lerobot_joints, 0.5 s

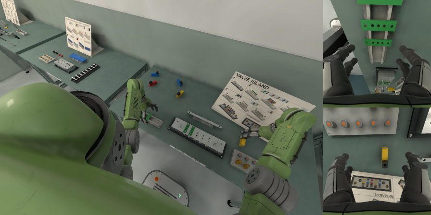R joints 12 7 64 30 135 127 33, 567 -302 101, 0 0 -100, 0 100 0, 126, tips 18 -74 147, 18 74 147, -18 74 147, -18 -74 147. L joints 31 -21 71 48 141 140 -82, 418 329 52, -2 -31 -95, 100 0 -2, 102, tips 18 59 147, 18 -59 146, -18 -59 147, -18 59 147. Torso joints 780. Base. Camera 95 37 765, 49 30 -82, 52 -86 0
{"right_j1.pos": 12.2, "right_j2.pos": 6.6, "right_j3.pos": 64.4, "right_j4.pos": 30.5, "right_j5.pos": 135.0, "right_j6.pos": 126.7, "right_j7.pos": 32.9, "right_grip.pos": 100, "right_thumb_x.pos": 18.4, "right_thumb_y.pos": -73.9, "right_thumb_z.pos": 146.7, "right_index_x.pos": 18.4, "right_index_y.pos": 73.7, "right_index_z.pos": 146.7, "right_middle_x.pos": -18.4, "right_middle_y.pos": 73.7, "right_middle_z.pos": 146.7, "right_ring_x.pos": -18.4, "right_ring_y.pos": -73.7, "right_ring_z.pos": 146.7, "left_j1.pos": 31.5, "left_j2.pos": -20.6, "left_j3.pos": 71.2, "left_j4.pos": 48.4, "left_j5.pos": 141.3, "left_j6.pos": 140.2, "left_j7.pos": -81.8, "left_grip.pos": 81, "left_thumb_x.pos": 18.4, "left_thumb_y.pos": 59.3, "left_thumb_z.pos": 146.8, "left_index_x.pos": 18.4, "left_index_y.pos": -58.9, "left_index_z.pos": 146.3, "left_middle_x.pos": -18.4, "left_middle_y.pos": -58.8, "left_middle_z.pos": 146.7, "left_ring_x.pos": -18.4, "left_ring_y.pos": 59.1, "left_ring_z.pos": 146.6, "t1.pos": 779.6, "forward.pos": 0.0, "left.pos": 0.0, "turn_left.pos": 0.0}

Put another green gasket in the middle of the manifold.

{"right_j1.pos": 12.2, "right_j2.pos": 6.5, "right_j3.pos": 64.4, "right_j4.pos": 30.5, "right_j5.pos": 135.0, "right_j6.pos": 126.7, "right_j7.pos": 32.9, "right_grip.pos": 100, "right_thumb_x.pos": 18.4, "right_thumb_y.pos": -73.8, "right_thumb_z.pos": 146.7, "right_index_x.pos": 18.4, "right_index_y.pos": 73.6, "right_index_z.pos": 146.7, "right_middle_x.pos": -18.4, "right_middle_y.pos": 73.6, "right_middle_z.pos": 146.7, "right_ring_x.pos": -18.4, "right_ring_y.pos": -73.6, "right_ring_z.pos": 146.7, "left_j1.pos": 31.3, "left_j2.pos": -19.0, "left_j3.pos": 66.4, "left_j4.pos": 49.2, "left_j5.pos": 144.4, "left_j6.pos": 135.7, "left_j7.pos": -79.0, "left_grip.pos": 57, "left_thumb_x.pos": 18.4, "left_thumb_y.pos": 46.3, "left_thumb_z.pos": 146.8, "left_index_x.pos": 18.4, "left_index_y.pos": -42.6, "left_index_z.pos": 146.2, "left_middle_x.pos": -18.4, "left_middle_y.pos": -38.8, "left_middle_z.pos": 146.7, "left_ring_x.pos": -18.4, "left_ring_y.pos": 38.8, "left_ring_z.pos": 146.5, "t1.pos": 779.6, "forward.pos": 0.0, "left.pos": 0.0, "turn_left.pos": 0.0}
